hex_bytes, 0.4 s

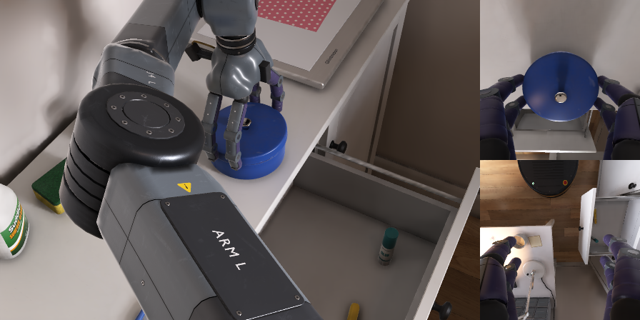R 423 517 378, 0 100 0, -87 0 49, 151, tips 22 -87 176, 22 87 176, -22 87 176, -22 -87 176. L -8 770 740, 6 100 -3, 49 0 87, 127, tips 22 75 177, 22 -72 177, -22 -72 177, -22 74 176. Camera 1629, -2 75 66, 100 2 0

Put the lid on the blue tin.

8007FF8008008008000008008008008008008008008008008008008007E48018647FC8977FF41A800800800800800800800800800800800800
